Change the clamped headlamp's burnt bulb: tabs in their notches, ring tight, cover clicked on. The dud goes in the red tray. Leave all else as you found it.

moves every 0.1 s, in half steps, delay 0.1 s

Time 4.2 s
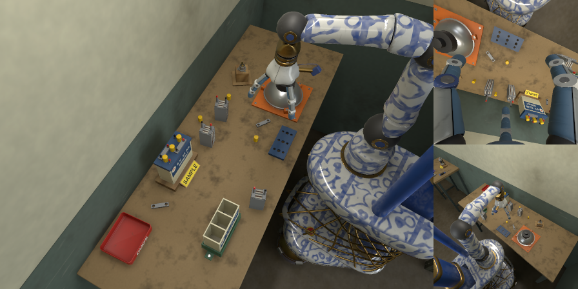C558 R545696419501600500442500419142t500418647i571541647m429541647e623631400

hold
R502502504500512500500t500506500i495497500m505497500
R505506514500532500500t500512500i490494500m510494500
R509510524500554500500t500511500i490494500m510494500
R513512532500576500500t500509499i491495499m509495499
R514516541500588500500t500506500i491495500m509495500
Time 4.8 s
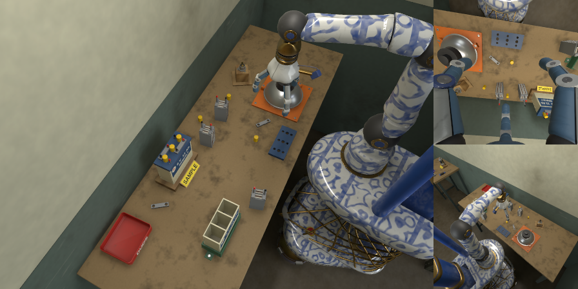C558 R547698423501600500415501448122t500431647i559534647m441534647e624631400

R515520546500592500500t500505500i490495500m510495500
R518520549500592500500t500506500i490494500m510494500
R519520552502592501500t500507500i490494500m510494500
R519522552502590501500t500508500i490494500m510494500
R519522552500590500500t500508500i490494500m510494500
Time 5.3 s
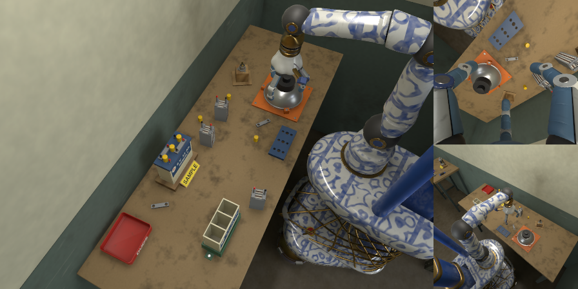C558 R551704437500600500406500533093t500441647i545526647m455526647e623631401

R520520550500590500500t500508500i490494500m510494500
R520520550500592500500t500508500i490494500m510494500
R520522550500592500500t500509500i489494500m511494500
R517522550500590500500t500510500i490494500m510494500
R519520552502590501500t500512500i495497500m505497500
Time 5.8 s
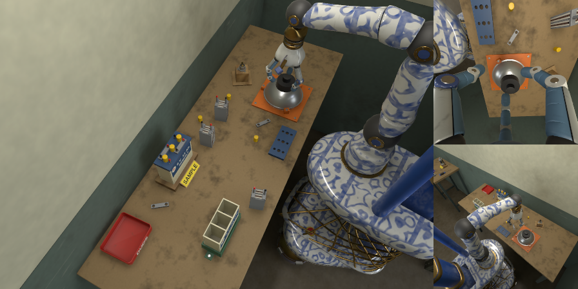C558 R556710451500600499465501594061t500454647i530517647m470517647e621632404

R519520552502592501500t500512500i496498500m504498500
R518520549500592500500t500512500
R518522549500590500500t500505498i490494497m510494497
R516520545500590500500t500518493i475485487m525485487
R514514538500590500500t500503499i497498499m503498499
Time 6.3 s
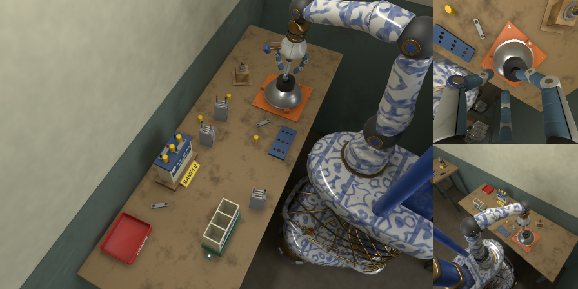C558 R561715465500600499550501587032t500471645i518510644m482510644e617632410

R511510528502578501500t500512497i490495496m510495496
R508508519502560501500t500493504i515509507m485509507
R504506511501538498500i511507504m489507504
hold
R500500500500502500500
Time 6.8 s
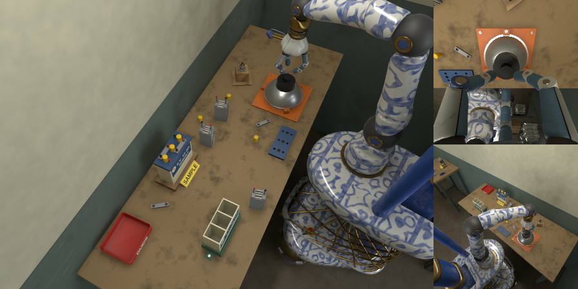C558 R563718470500600500584500554041t500471646i524514646m476514646e615633412

hold
hold
R500510500
R503528500
R503542500
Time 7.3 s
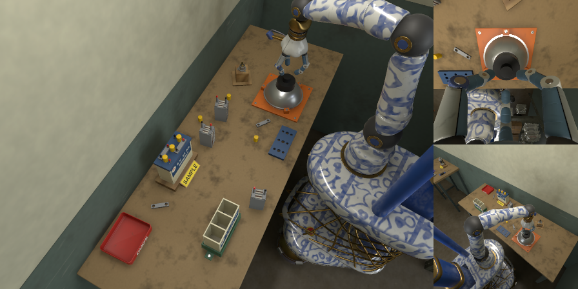C558 R563720470500600500584500554044t500470647i525515646m475515646e615633412

R500548500
R500540500
R500528500t500501500
R500514500t500505500i496497500m504498500
R500504500500502500500
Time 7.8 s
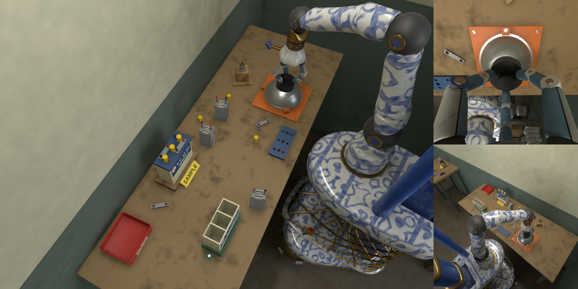C558 R563730470500600500584500554042t500471647i525515646m475515646e612634414

Rt500505500m504497500
R500500500t500505500i496498500m504497500
Rt500505500i496498500m504497500
R500500500500498500500t500505500i496498500m504498500
Rt500505500i496498500m504498500
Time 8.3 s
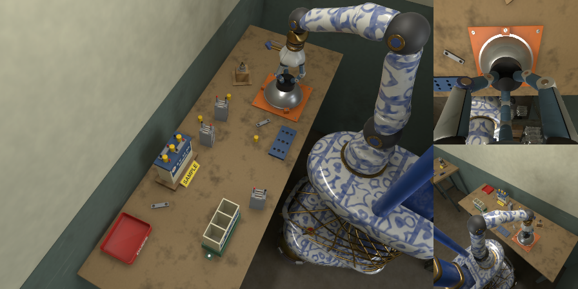C558 R563730470500600500584500554028t500479647i520512647m481511647e612634414

Rt500500499i501500500m502499500
R500498500t500511495i487492494m513493494
R500494500t500521489i475485484m524486484
R500490500
R500484500t500521489i474485483m525486484
R502478501t500523487i471483480m527485481
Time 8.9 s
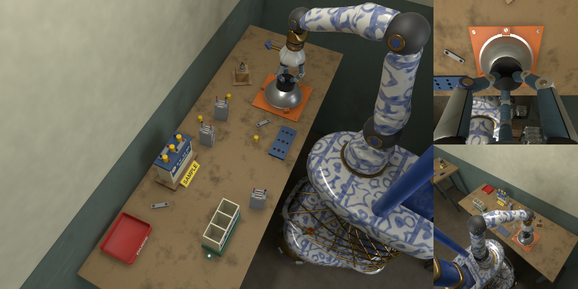C558 R563728470500600500584500554024t500481646i518511646m483509645e613634414

R501480498t500518491i477486486m521489488
R500474500
R500466500
R500462500t500517491
R500460500
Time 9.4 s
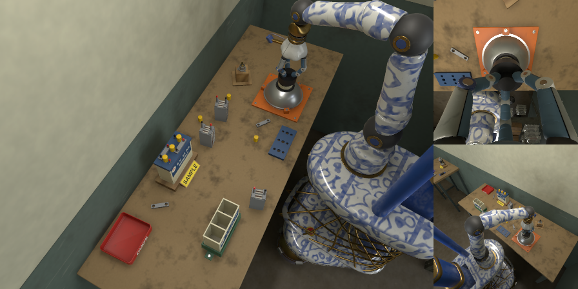C558 R563720470500600500584500554024t500481646i518511646m483509646e615633412

R500466500
R500476500i477485485m522490487
R500486500
hold
hold
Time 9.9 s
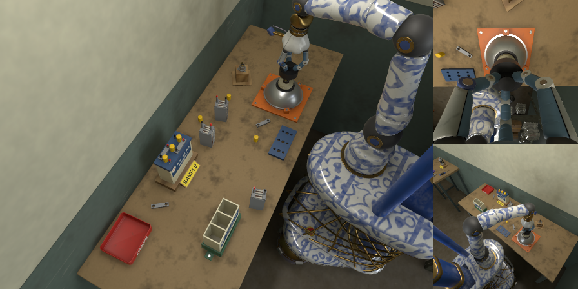C558 R563714470500600500584500554024t500481646i519511646m484509646e616633411

R502498501
R507492508500506500500t500515493i480487488m519491490
R515488516500514500500t500513494i481488489m517493491
R532506534500522500500t500512494i483489490m516493492
R549532552500528500500t500511495i483490491m514494493
R559546564500530500500i484490491
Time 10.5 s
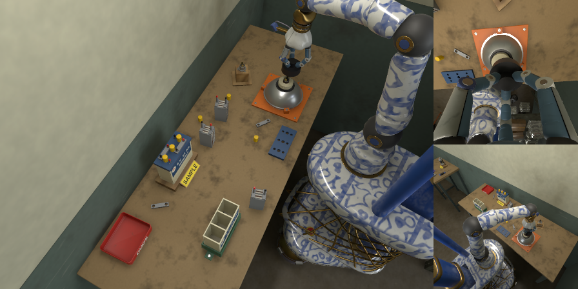C558 R568715475500600500590500543024t500481646i519511646m484510646e616633413

R564550568500532500500i483490491
R566552569503532500500t500513494i481489489m515492492
R566552569503530500500t500514493i479488488m517491491
R562558564500530500500
R555568556500528500500
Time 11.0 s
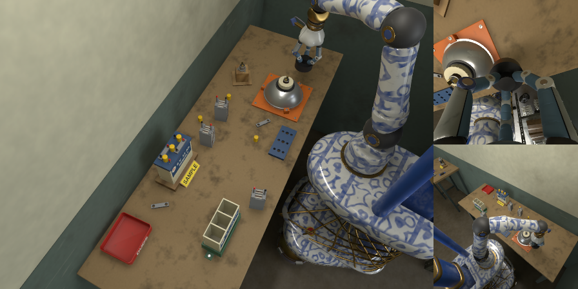C558 R585729494500600499599500514024t500481646i519511646m484510646e611637425

R537574540503524500500i480488489
R520574523503518500500
R508558509
R503536502
R500516500
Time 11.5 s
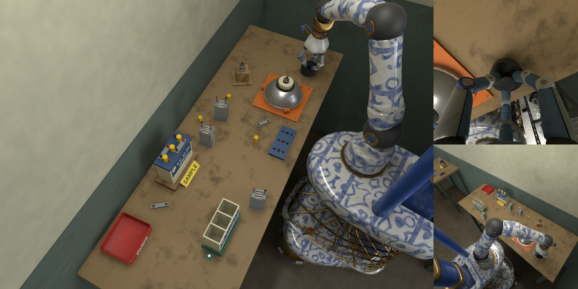C558 R593747502500600500600500498024t500481646i519511646m484510646e607642435

R498504499t501509497i485492493m511495495
Rt501510496i484491492m513493494
Rt501512495i481489490m515492492
Rt500510495i485491492m512494494
Rt500503499i495497498m504498498
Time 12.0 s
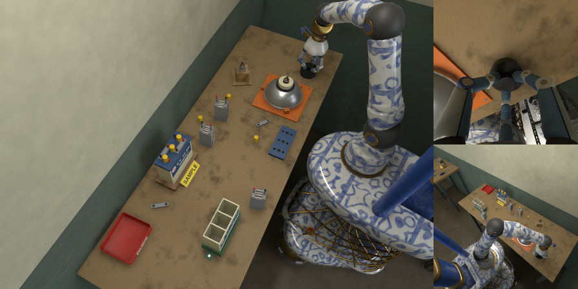C558 R593748502500600500600500498026t500480646i520511646m483510646e607641435

R500500500t500499500i501500500m500501500
Rt500499500i501501500m499501500
Rt500498500i501501500m499501500
Rt500498500i502501500m498501500
R498494499t500498500m498501500
R497474498t500492500i506504500m493504500
R495454494500502500500t500486500i511506500m488506500
R481436478500508500500t500483500i513508500m485508501
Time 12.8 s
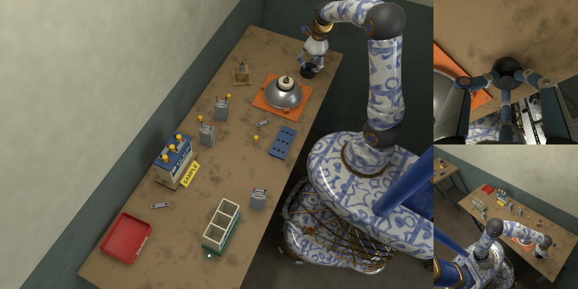C558 R592745502500600500600500498038t500474646i524514647m478513646e609640432

R463428462498516499500i509505500
R446444445498524499500i505503500
R436464432499532502500
R432476427499536502500
R431482426497534500500
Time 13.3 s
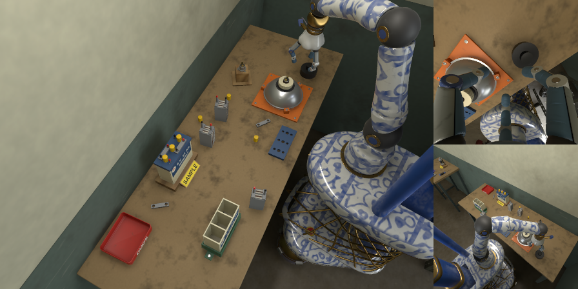C558 R579730488500600501597501476066t500459646i535520647m465520647e612635418

R431486428497534500500
R438490433499534502500
R453506450499528502500
R470526470497520500500
R485538486498512499500
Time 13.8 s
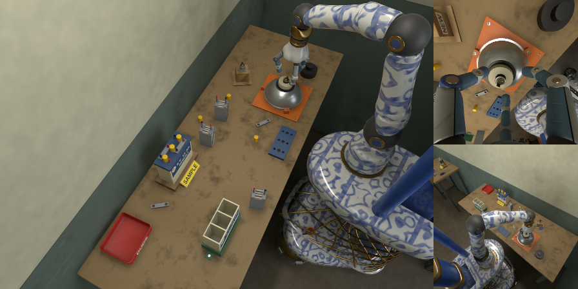C558 R564729471500600500586500449066t500459646i535520647m465520647e611634413

R496540495500504500500
R500524500
hold
hold
hold
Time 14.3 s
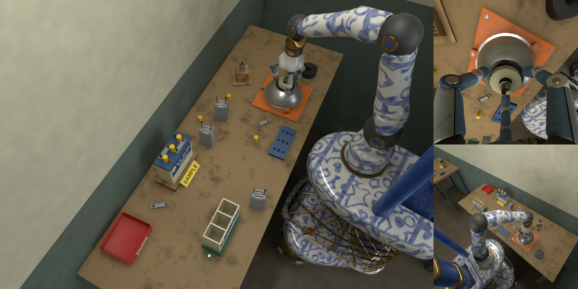C558 R563736469500600500584500446066t500459646i535520647m465520647e609634414

Rt500505500i495497500m505497500
R499500502500502500500t500511500i490494500m510494500
Rt500512500i489494500m511494500
Rt500505500i496498500m504498500
R500500500500498500500t500506498i490494496m510494496
R500500500500496500500t500516493i478487489m522487489
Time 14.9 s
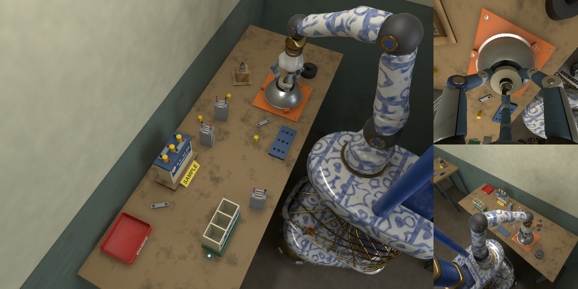C558 R563736470500600500584500446052t500467647i529517647m471517648e609635415

R500500500500492500500t500525488i468481481m532481481
R500500500500482500500t500525489i469482482m531482482
R500498500500466500500t500524490i470482484
R500498500500448500500i472480484
R498498499500426500500m532485483
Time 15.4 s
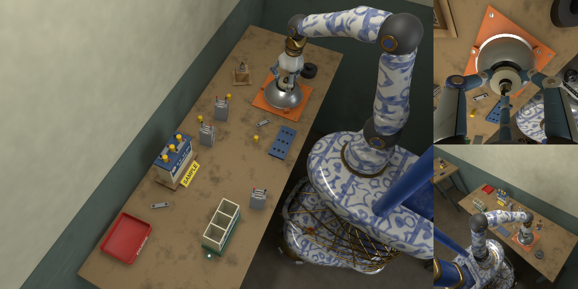C558 R563736470500600500593500464048t500468646i526518646m471515646e609635415

R498498499500408500500
R500498500501398498500
R500498500503398500500
R500498500500398500500
R500498500500398500500
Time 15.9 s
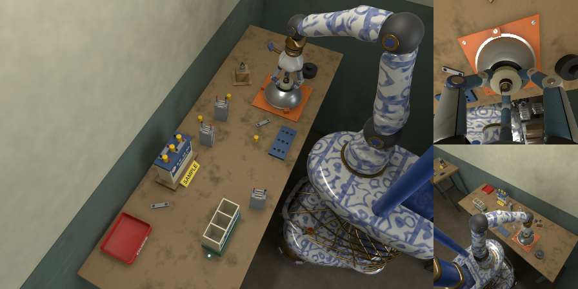C558 R563736470500600500587500550048t500468646i528516646m473517646e610634416

R500498500501398498500
R500498500501398498500
R500498500500398500500m530482483
R500498500500398500500
R498498499503398500500
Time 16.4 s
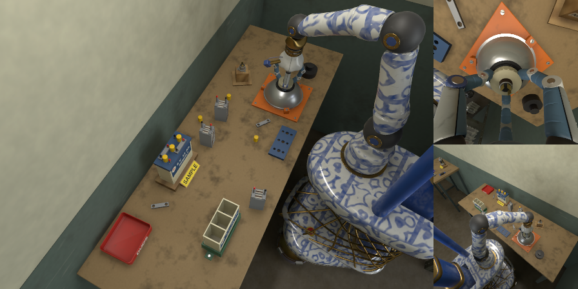C558 R563736470500600500507500600048t500468646i528516646m473517646e611634416

R498498499503400500500
R498498499500398500500
R500498500500398500500
R500498500500400500500
R498498499501400498500
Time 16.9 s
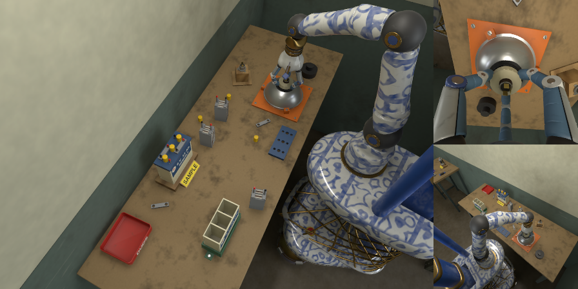C558 R563736470500600500422500562048t500468646i528516646m473516646e612634417

R498498499503398500500
R501498498502398501500
R501498498500398500500
R500498500500402500500
R500498500500418500500
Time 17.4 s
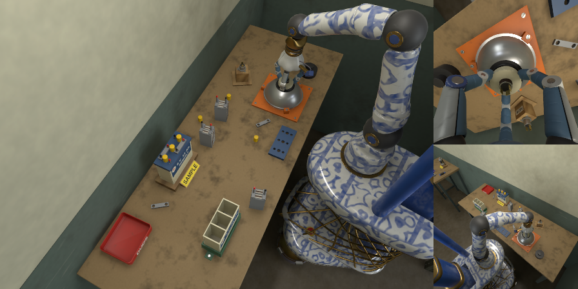C558 R563735470500600500404500470048t500468646i527516646m473516646e613634418

R501498498500440500500
R501498498500468500500
R500498500500490500500
hold
hold
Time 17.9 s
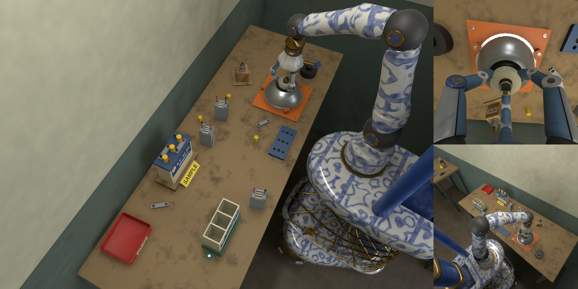C558 R563735470501600500422500437048t500468646i528516646m473517646e613634418

hold
Rm530481483
R501496498
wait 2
Rt500518493i477486489m524485488
R501496498499502502500t500506498i492495497m508495497
R501496498499504502500t500499500i501500500m499500500
R500496500500508500500t500499500i501501500m499501500
R500496500500516500500t500499500i501501500m499501500
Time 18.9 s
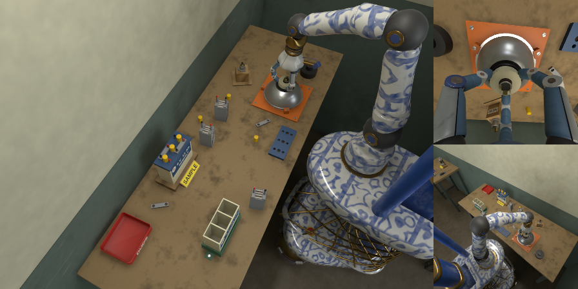C558 R563735470500600500420500440052t500466646i529517646m471517647e613634418

R500498500500526500500t500498500i501501500m499501500
R500500500500550500500t500495500i505503500m495503500
R500500500500572500500t500495500m495502500
R500500500500590500500
R500500500499600502500
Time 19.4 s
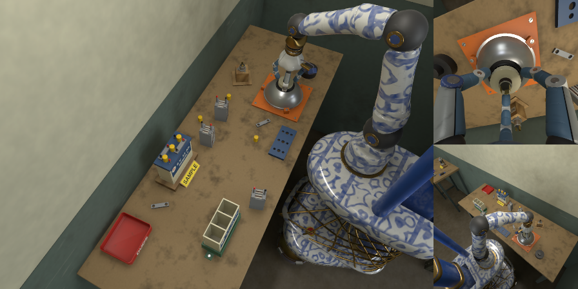C558 R563735470500600500400500491063t500461646i534519646m466520647e612634417

R500500500499602502500
R500500500500604500500t500500501
R500500500500604500500
R500500500499604502500
R500498500499606502500
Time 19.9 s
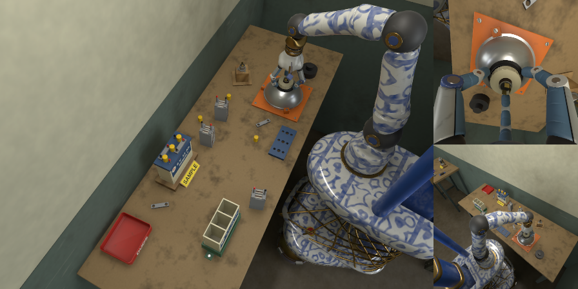C558 R563735470500600500438500579064t500460647i534520646m466520647e612634416

R500498500500604500500
R500500500500604500500
R500500500499604502500
R502500501499604502500
R501500498500604500500
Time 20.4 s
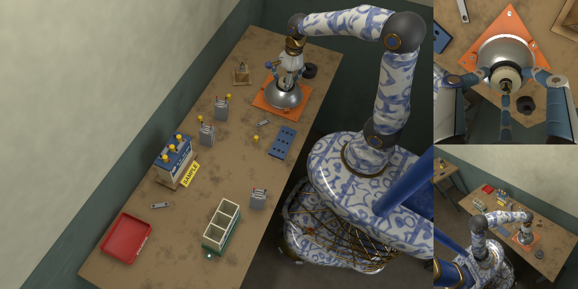C558 R563735470500600500533500594064t500460647i534520646m466520647e611634416

R500500497500604500500
R500498500499606502500
R502498501499604502500
R500500500500604500500
R500500500500604500500
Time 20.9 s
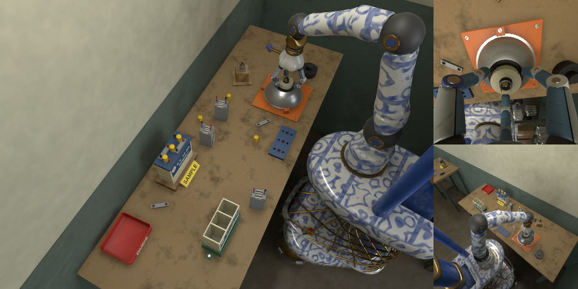C558 R563735470500600500597500523064t500460647i534520646m466520647e610634415

R500500500500600500500
R500500500499590502500
R500500500499572502500t500503500i498499500m503498500
R500500500500548500500t500509500i493496500m507496500
R500500500500526500500t500513500i490494500m511494500
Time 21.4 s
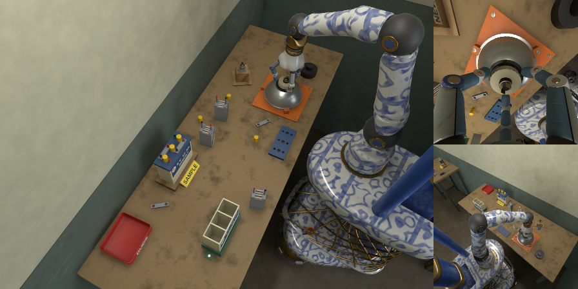C558 R563735470500600500587500450058t500464647i533519646m468519647e609634414

R500500500500510500500t500506500i490494500m510494500
Rt500502499i499500500m501499500
R500500500t500508497i492496497m508495497
Rt500515495i485492494m515491493
Rt500518494i480489492m520488491
Ri480489492
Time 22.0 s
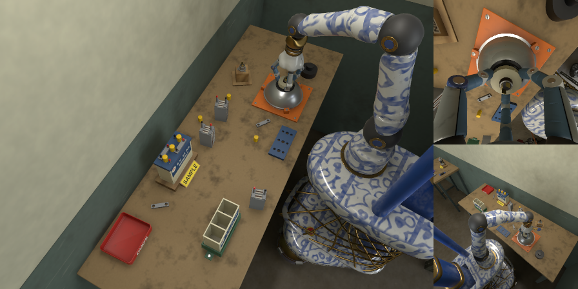C558 R563735470500600500585500447048t500469647i528516646m472516646e609634414

hold
hold
R502502501
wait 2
R500500500500496500500
R500500500500486500500
R502502501500468500500
R503502500501450498500
R500500500501426498500
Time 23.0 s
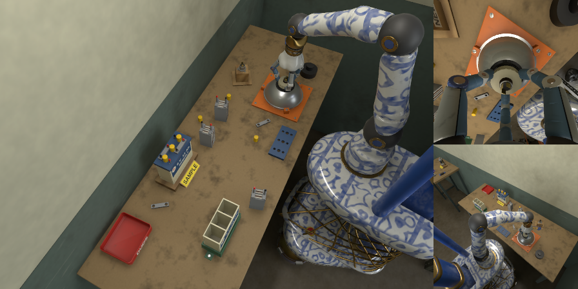C558 R563735470500600500593500462048t500469647i528516646m472515646e609634414

R500500500500408500500
R500500500500400500500
R500500500501398498500i482488492m520491492
R500500500501396498500
R502500501502398501500
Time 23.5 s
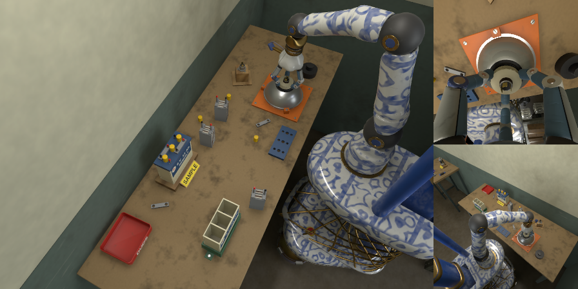C558 R563735470500600500587500549048t500469647i528516646m472516646e610634415

R502500501502398501500
R500500500501398498500
R499500502501398498500
R499500502500398500500
R500500500500398500500
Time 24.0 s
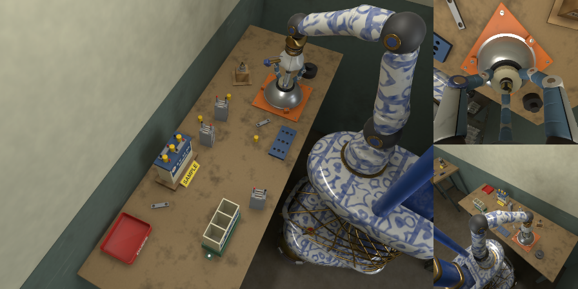C558 R563735470500600500508500600048t500469647i528516646m473516646e611634416

R500500500502398501500
R500500500502398501500
R499500502500398500500
R497500500500398500500
R498500499500398500500
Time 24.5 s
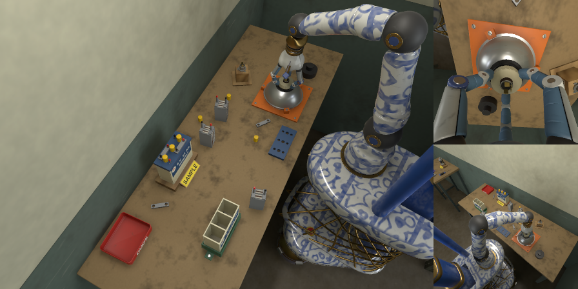C558 R563735470500600500422500563048t500469647i529516646m473516646e612634416

R498500499500398500500
R498500499500398500500
R498500499500398500500
R500500497500400500500
R500500497500418500500
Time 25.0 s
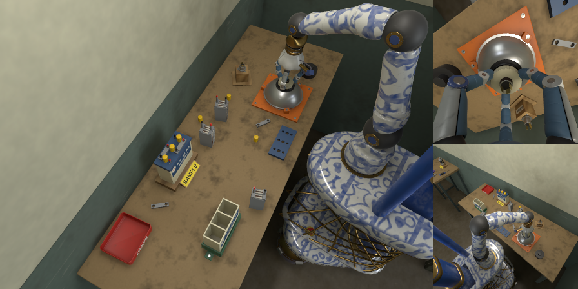C558 R563735470500600500404500471048t500469647i528516646m473516646e613634417

R500500497500440500500
R500500497500466500500e506500505
hold
hold
hold
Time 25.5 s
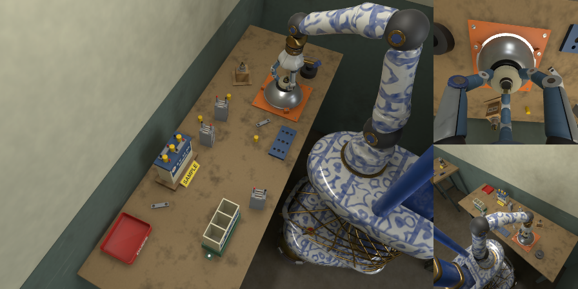C558 R563734470500600500422500437048t500469647i528516646m473516646e614634418

R500500497500502500500t500508498i490494497m510495497
R500500497500504500500t500501500i499500500m501500500
R501500498500506500500t500499500i501501500m499500500
R501500498500508500500t500499500i501501500m499501500
R500500497498516499500t500498500i502501500m499501500
R500500500498528499500t500498500i502501500m498501500
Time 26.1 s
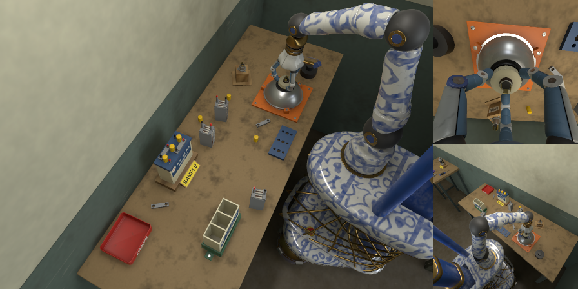C558 R563734470500600500419500441052t500466647i530517647m471517647e613634418

R500502500499550502500t500493499i505503500m494503500
R500500500499572502500i504502500
R500500500500590500500t500496500m497502500
R500500500500600500500i501501500
R500500500500604500500
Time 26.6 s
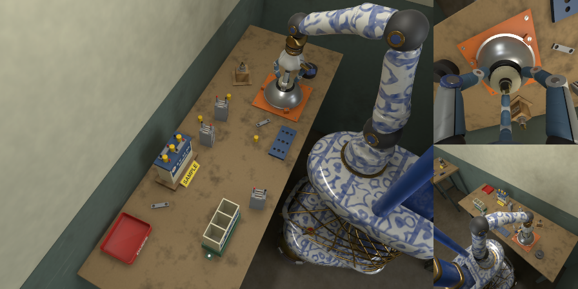C558 R563735470500600500400500501064t500459647i534519647m465520647e613634417

R500498500499604502500
R500500500499604502500
R502500501500604500500
R500500500500604500500
R500500500499604502500
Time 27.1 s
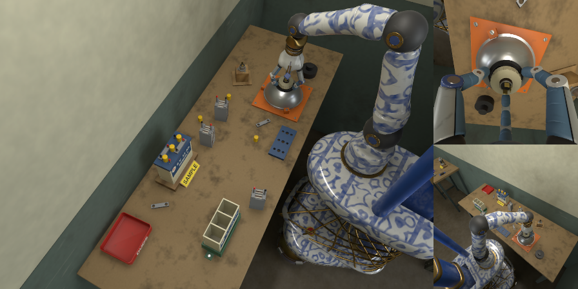C558 R563735470500600500446500584064t500460647i534520647m466520647e612634416

R500498500499604502500
R500498500499604502500
R500500500500604500500
R500500500500604500500
R500500500499604502500
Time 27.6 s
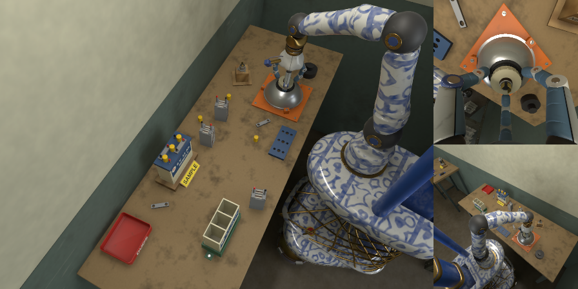C558 R563735470500600500542500591064t500460647i534520647m466520647e611634416

R500500500499604502500
R500500500500604500500
R500500500500606500500
R500500500499604502500
R500500500499600502500
